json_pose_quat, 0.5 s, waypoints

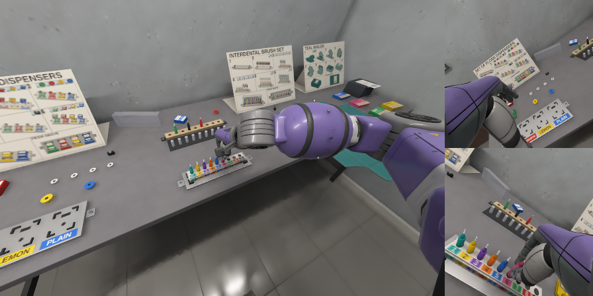R 494 -184 72, 9 2 -100, 100 -1 9, 0, tips 15 37 124, 16 59 125, 7 45 63, -10 42 56. L 379 358 323, 0 0 -100, -100 0 0, 96, tips 15 12 123, 21 -106 124, 4 -106 125, -13 -107 122. Base. Head -25 45. Camera 184 -35 442, 64 -31 -70, -43 -90 0
{"right": {"position": [0.494, -0.184, 0.072], "rotation": [0.025, 0.710, 0.702, 0.041], "gripper": 0.000, "thumb": [0.015, 0.037, 0.124], "index": [0.016, 0.059, 0.125], "middle": [0.007, 0.045, 0.063], "ring": [-0.010, 0.042, 0.056]}, "left": {"position": [0.379, 0.358, 0.323], "rotation": [0.000, 0.707, -0.707, 0.000], "gripper": 0.096, "thumb": [0.015, 0.012, 0.123], "index": [0.021, -0.106, 0.124], "middle": [0.004, -0.106, 0.125], "ring": [-0.013, -0.107, 0.122]}, "base": [0.000, 0.000, 0.000], "head": [-0.445, 0.778]}

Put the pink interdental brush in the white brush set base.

{"right": {"position": [0.494, -0.184, 0.052], "rotation": [0.026, 0.711, 0.702, 0.045], "thumb": [0.017, 0.052, 0.119], "index": [0.018, 0.046, 0.120]}, "left": {"position": [0.379, 0.358, 0.322]}, "head": [-0.443, 0.777]}
